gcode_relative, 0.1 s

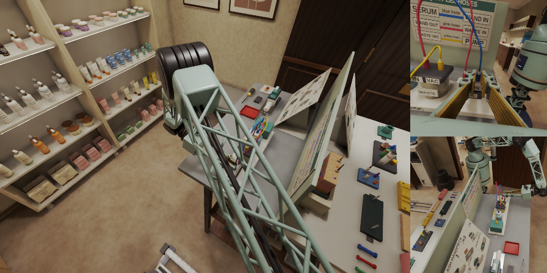R 491 416 109, 1 -97 -22, -100 -1 0, 13. Base. Camera 44 254 808, 55 38 -74, 57 -82 0

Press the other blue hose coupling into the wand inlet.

G91 G1 X0.0 Y0.1 Z-2.2 A0.0 B0.0 C0.0 S0.4
